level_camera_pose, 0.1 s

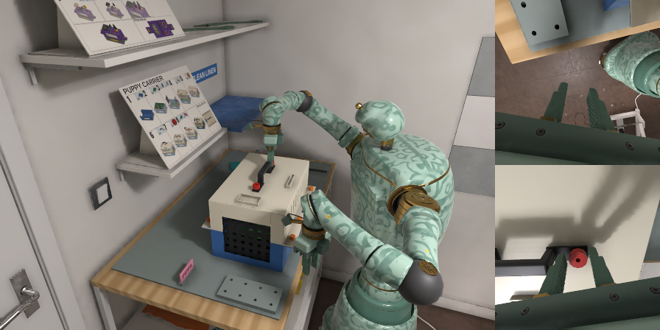R 82 571 1167, 0 100 0, 15 0 99, 34. L 174 709 743, 0 100 -2, 73 1 68, 30. Base. Camera 1728, -1 45 89, 100 1 0
R521643542500600500515500599034 L544677436500600498573501568030 B500500500

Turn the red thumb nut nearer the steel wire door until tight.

R521643542500600500515500599024
